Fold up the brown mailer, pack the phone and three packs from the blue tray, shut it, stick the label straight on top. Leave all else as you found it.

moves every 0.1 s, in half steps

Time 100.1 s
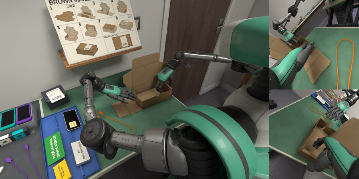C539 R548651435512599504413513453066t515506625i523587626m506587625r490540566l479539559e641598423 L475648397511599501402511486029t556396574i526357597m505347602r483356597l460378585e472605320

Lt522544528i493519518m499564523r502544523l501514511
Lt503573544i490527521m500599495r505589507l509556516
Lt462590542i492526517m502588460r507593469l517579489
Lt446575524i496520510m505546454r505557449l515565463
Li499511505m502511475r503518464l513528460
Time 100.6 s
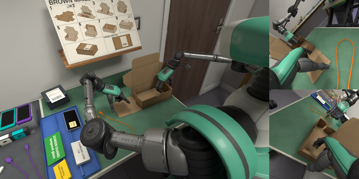C539 R548651435512599504413513453066t515506625i523587626m506587625r490540566l479539559e641598423 L475648397511599501402511486053t542490626i515389622m506455585r489458583l474458581e472605320

Lt475522497m500502493l506503481
Lt488509498m500500495r500501494l502499493
Lt493504498l501499497
R500500500 L502500499t496492501i499505502l500500498
R499504498 L502504499t498486501i499510502
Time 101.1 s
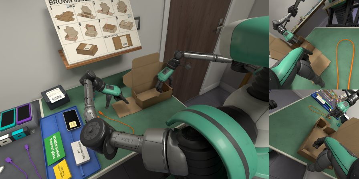C539 R548651435512599504413513453066t515506625i523587626m506587625r490540566l479539559e641598423 L475648397511599501402511486070t516511623i515395624m506456575r490460567l479461560e472605320

R497506500 L500508500t499486501i500511501
R496510498 L500512500i500512498
R496510498 L501514502i500511492
R496512498503500500500 L503516500i500513485
R497512500 L502514499t500501497i501512485
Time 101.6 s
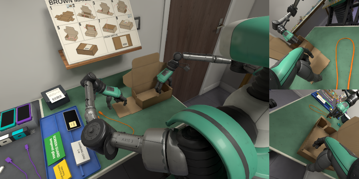C539 R547653435512599504413513453066t515506625i523587626m506587625r490540566l479539559e640599423 L475651397511599500402511486044t515496625i515417618m506456575r490460566l479461560e472606320

R496512498 L502514499t501496494i501505492
R496512498e498498501 L500514500t501490486i501503496
R496512498 L501516502t501489484i501502499
R497510500 L502516499t500491489i500499500
R497510500 L502516499t499496500i501506498m500500499r500500499l500500499
